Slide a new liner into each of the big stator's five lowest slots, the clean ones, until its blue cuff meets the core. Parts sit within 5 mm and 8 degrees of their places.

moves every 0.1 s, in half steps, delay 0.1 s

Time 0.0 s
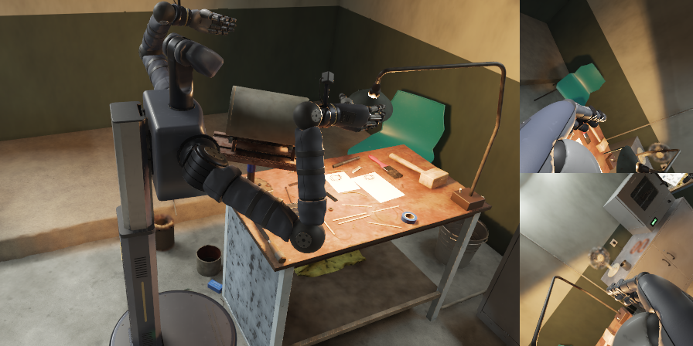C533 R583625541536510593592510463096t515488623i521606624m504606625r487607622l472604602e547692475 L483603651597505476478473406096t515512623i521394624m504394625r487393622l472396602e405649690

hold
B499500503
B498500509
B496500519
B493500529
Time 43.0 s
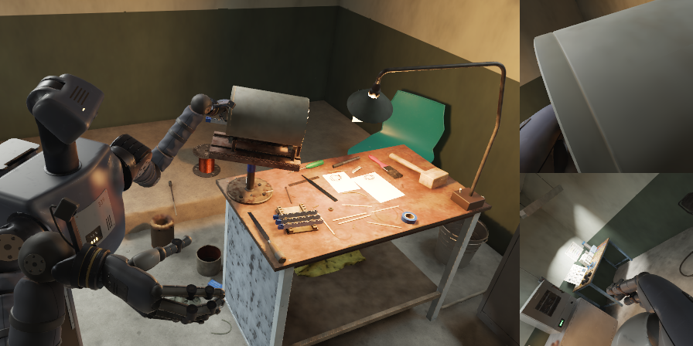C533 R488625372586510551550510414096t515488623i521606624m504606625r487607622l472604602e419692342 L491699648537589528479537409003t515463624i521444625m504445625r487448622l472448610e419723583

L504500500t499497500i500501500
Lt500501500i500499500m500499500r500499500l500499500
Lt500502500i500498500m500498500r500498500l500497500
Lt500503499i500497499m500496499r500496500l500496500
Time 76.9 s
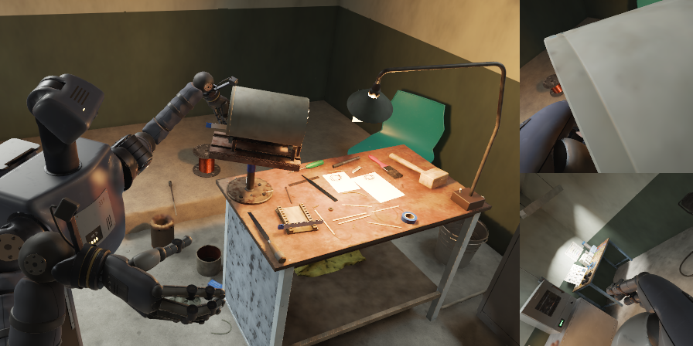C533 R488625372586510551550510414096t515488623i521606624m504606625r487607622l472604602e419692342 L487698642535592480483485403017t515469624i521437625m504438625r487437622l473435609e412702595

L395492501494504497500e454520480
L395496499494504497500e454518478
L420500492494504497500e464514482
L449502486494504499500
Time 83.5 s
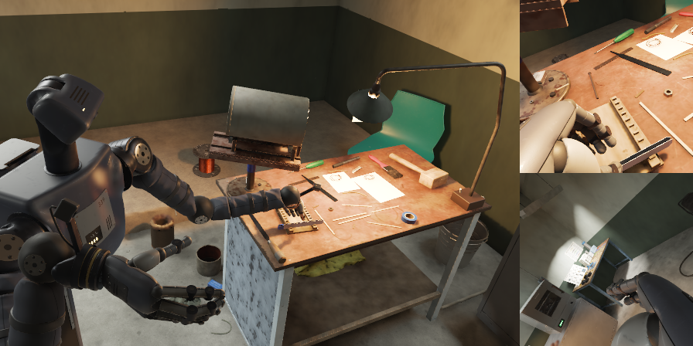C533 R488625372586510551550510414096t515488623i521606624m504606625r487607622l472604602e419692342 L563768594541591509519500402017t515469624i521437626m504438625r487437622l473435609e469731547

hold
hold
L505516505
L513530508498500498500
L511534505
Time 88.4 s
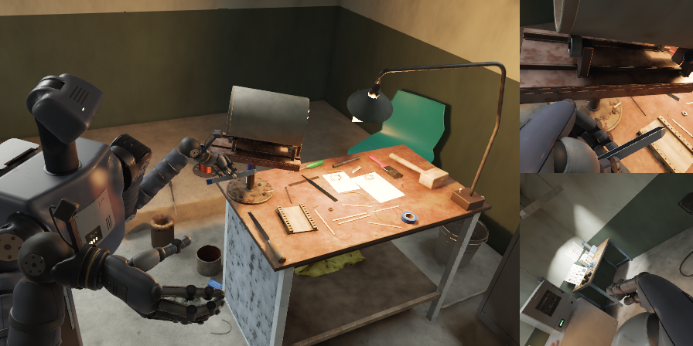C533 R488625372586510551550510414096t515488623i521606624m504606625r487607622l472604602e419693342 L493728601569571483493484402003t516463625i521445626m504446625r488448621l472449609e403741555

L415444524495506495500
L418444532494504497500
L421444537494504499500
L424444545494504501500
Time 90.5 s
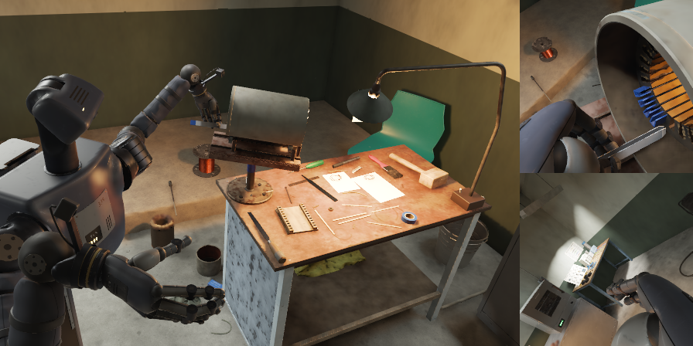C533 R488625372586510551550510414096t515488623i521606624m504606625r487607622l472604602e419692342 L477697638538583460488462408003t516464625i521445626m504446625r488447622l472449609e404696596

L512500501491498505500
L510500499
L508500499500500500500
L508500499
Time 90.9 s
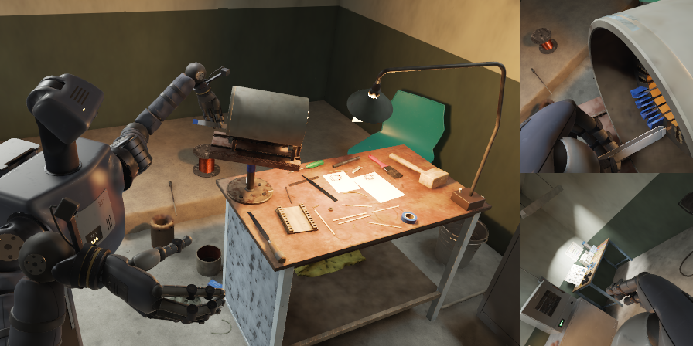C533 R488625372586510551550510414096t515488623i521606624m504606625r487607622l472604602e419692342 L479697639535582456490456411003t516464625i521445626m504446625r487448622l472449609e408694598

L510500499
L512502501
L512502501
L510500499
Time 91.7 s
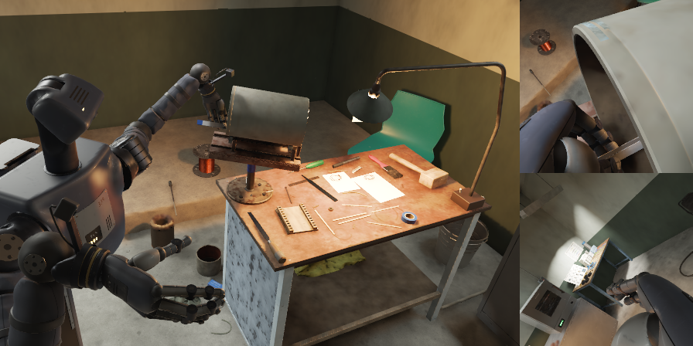C533 R488625372586510551550510414096t515488623i521606624m504606625r487607622l472604602e419692342 L484697638535583456490457410003t516464625i521445626m504446625r487448622l472449609e410693598

hold
L514502500
L528502499
L534502498
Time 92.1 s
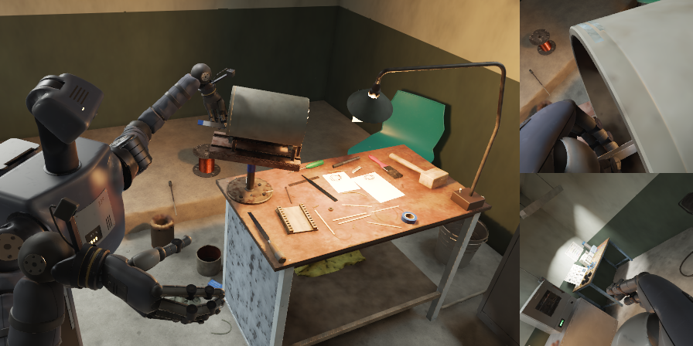C533 R488625372586509551550510414096t515488623i521606624m504606625r487607622l472604602e419692342 L485698638535583456490457410003t516464625i521445626m504446625r487448622l472449609e410692598

L531502498e526502503
L520502498e524508501
L512500499t500492498i500507498m501501500e518506500
Lt500497499i500502499m500501500r500501500
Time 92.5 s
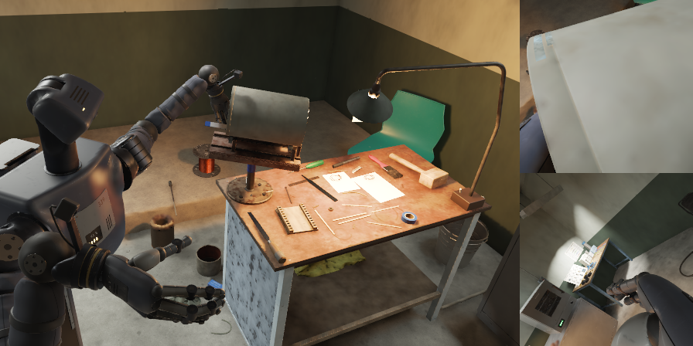C533 R488625372586510551550510414096t515488623i521606624m504606625r487607622l472604602e419692342 L491698638535583456490457410003t516464625i521445626m504446625r487448622l472449609e415692599

Lt500501500i500499500m500499500r500499500l500499500
Lt500502500i500497500m499498500r500498500l500497500
Lt500503500i500496500m500496500r500496500l500496500
Lt500504500i500496500m500495500r500495500l500495500
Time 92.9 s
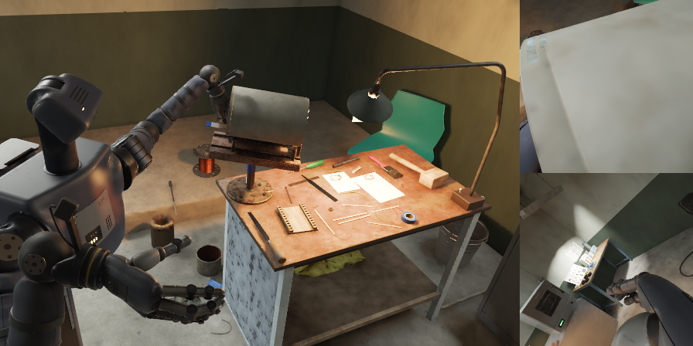C533 R488625372586510551550510414096t515488623i521606624m504606625r487607622l472604602e419692342 L492698638535583456490457410007t516466625i521444626m504445625r487447622l472448609e416692599

Li500494500m500494500r500491500l500491500
hold
Lm500497500l500492500
hold
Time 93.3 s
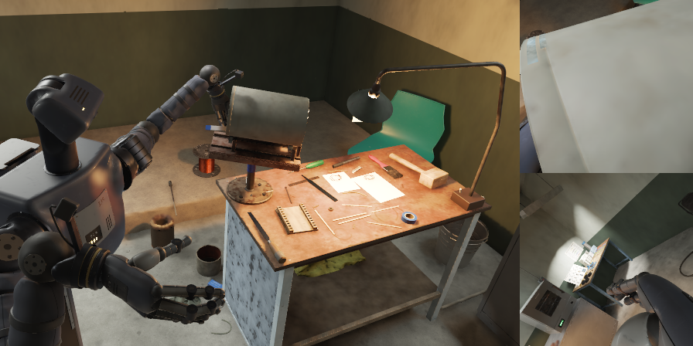C533 R488625372586510551550510414096t515488623i521606624m504606625r487607622l472604602e419692342 L492698638535583456490457410016t516470625i521438626m504439625r487438622l472439609e416692599

L498498500t499499500
L480496502
L455492505
L427490505498502498500
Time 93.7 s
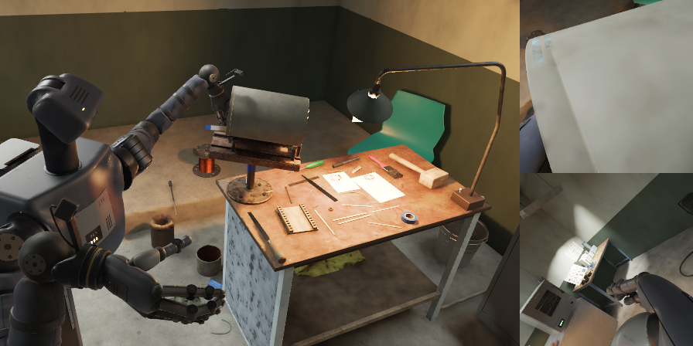C533 R488625372586510551550510414096t515488623i521606624m504606625r487607622l472604602e419692342 L490698638535583456490457410017t515469625i521437626m504437625r487437622l472435609e415693599

L407490505497506496500i500501500
L395492501497508494500
L398494496497508494500
L419500484497506496500e452518480
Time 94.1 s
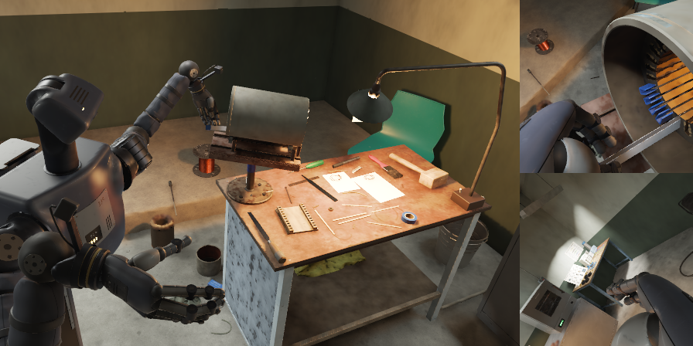C533 R488625372586510551550510414096t515488623i521606624m504606625r487607622l472604602e419692342 L471696639536581454486456411016t515469625i521437626m504437625r487437622l472435609e406698596

L449506476498506498500
L475512475498504498500
L494514479498504498500
L501510488
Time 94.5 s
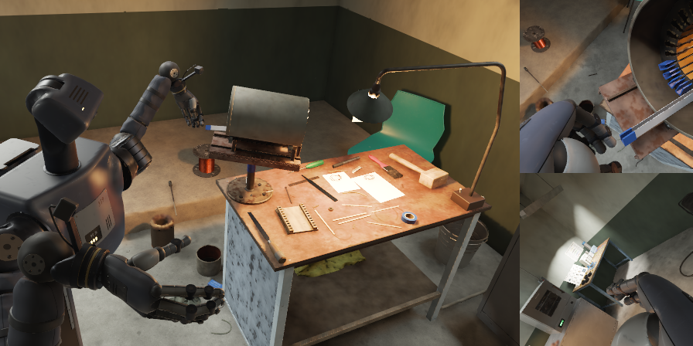C533 R488625372586509551550510414096t515488623i521606624m504606625r487607622l472604602e419692342 L458697635537579451481455413016t515469625i521438626m504437625r487437622l472435609e398702592

hold
hold
hold
L511498505
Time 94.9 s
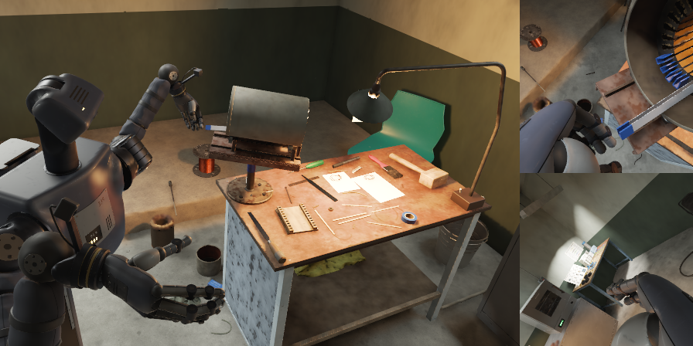C533 R488625372586510551550510414096t515488623i521606624m504606625r487607622l472604602e419692342 L459698633537579450480455413016t515469625i521438626m504437625r487437622l472435609e398704591

L523496509
L533494508
L542494505498498500500
L554492502t500500499i500498500
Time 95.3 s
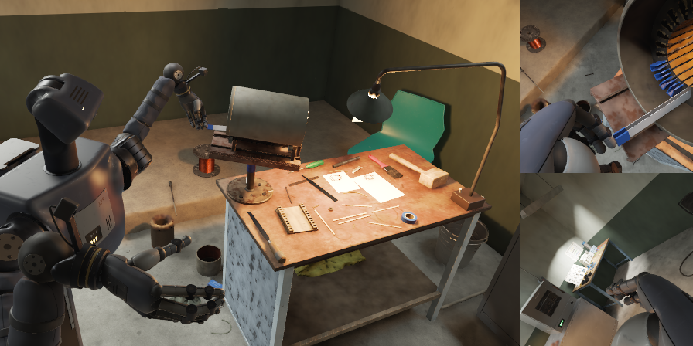C533 R488625372586510551550510414096t515488623i521606624m504606625r487607622l472604602e419692342 L464697635537579450480454413016t515469625i521439625m504437625r487437622l472435609e400702593

L562492501
L570496500i500499500
L573502499
L569506498
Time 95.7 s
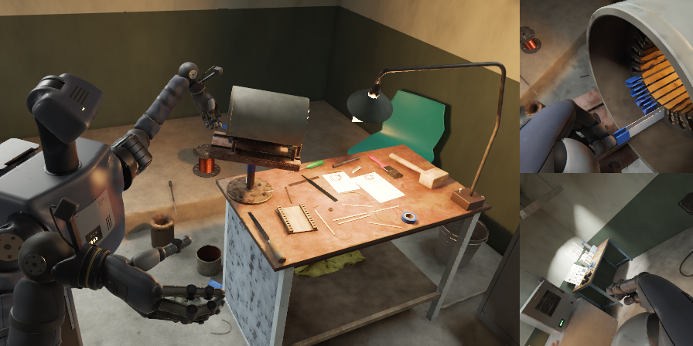C533 R488625372586510551550510414096t515488623i521606624m504606625r487607622l472604602e419692342 L478696635537578450480454414017t515469624i521437626m504437625r487437622l472435609e408699596

L563506499
L546502500
L530500500
L522502499
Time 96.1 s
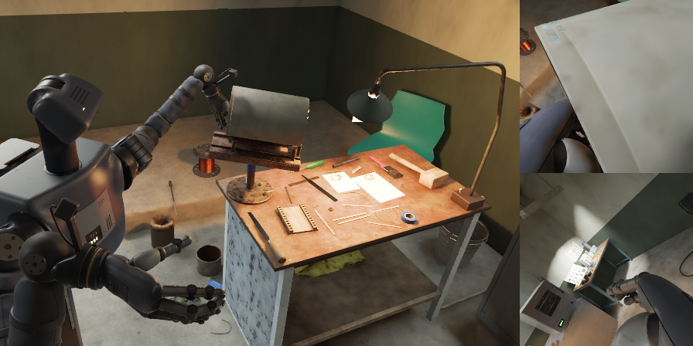C533 R488625372586510551550510414096t515488623i521606624m504606625r487607622l472604602e419692342 L490697635537578450481454413017t515469624i521437626m504437625r487437622l472435609e416696598

L518502498
L510500499e498494502
hold
hold
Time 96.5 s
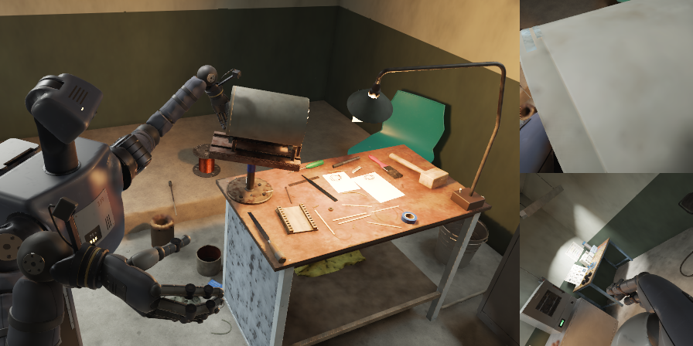C533 R487624372586509551550510414096t515488623i521606624m504606625r487607622l472604602e419692342 L493697635537578450481454413016t515469624i520439625m504437625r487437622l472435609e417695598

L486496500
L462494501t500505500i501493500m500496500r500496500l500496500
L433492502t500513500i501486500m500487500r500487500l500487500
L413488504t500521500i500480500m500480500r500481500l500480500
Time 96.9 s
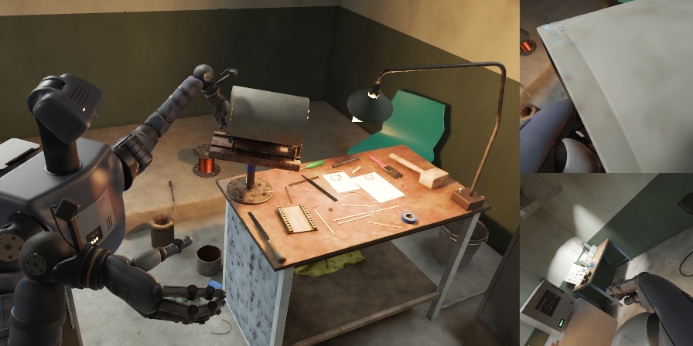C533 R488625372586510551550510414096t515488623i521606624m504606625r487607622l472604602e419692342 L488697635537578450481454413021t515471624i521434625m504435625r487435622l472432609e415696598

L405488505t500525500i500476500m500475500r500476500l500480499
L407488503t500527500i499475500m500474500r501479500l500481496e451508486
L421490503t500524499i500480500m500476500r500478500l501483494
L439492503
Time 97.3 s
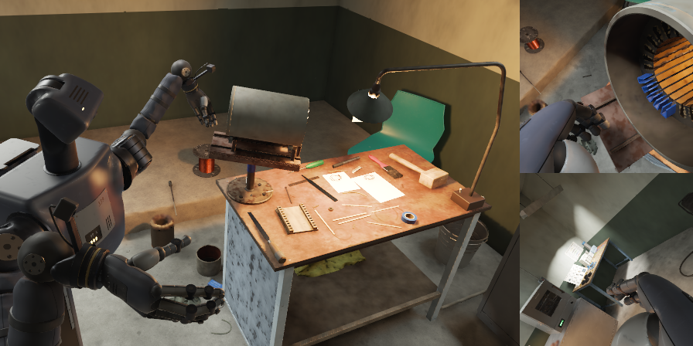C533 R488625372586510551550510414096t515488623i521606624m504606625r487607622l472604602e419692342 L468694636538578450481454413083t515502625i521404626m504404626r488407622l472407607e405699595

L460494501i500494498r500490499l500493496
L476496501i500497499l499496498
L488498501
L496500500
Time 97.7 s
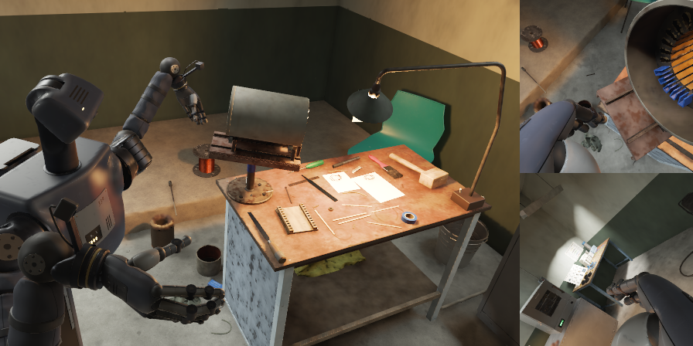C533 R488625372586510551550510414096t515488623i521606624m504606625r487607622l472604602e419692342 L459693636537578450481454413096t515512623i521397625m504393626r488394622l472397603e401699594

hold
hold
hold
hold
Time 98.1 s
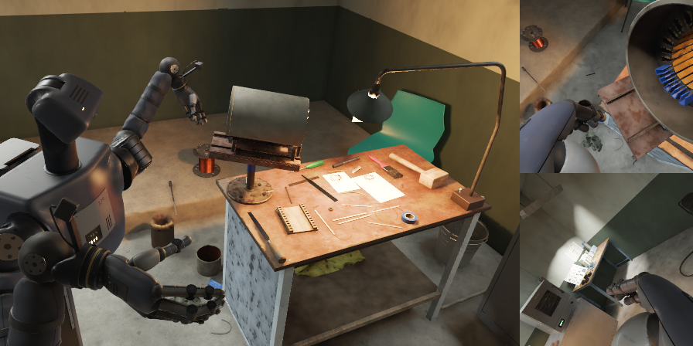C533 R488625372586510551550510414096t515488623i521606624m504606625r487607622l472604602e419692342 L459693636537578450481454413096t515512623i521394624m504393626r488394621l472395602e400700594

hold
hold
hold
hold
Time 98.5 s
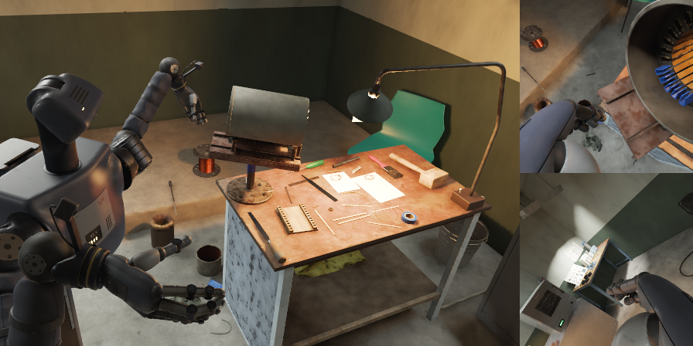C533 R488625372586510551550510414096t515488623i521606624m504606625r487607622l472604602e419692342 L459693636537578450481454413096t515512623i521394624m504393626r488394621l471395602e400700594

done
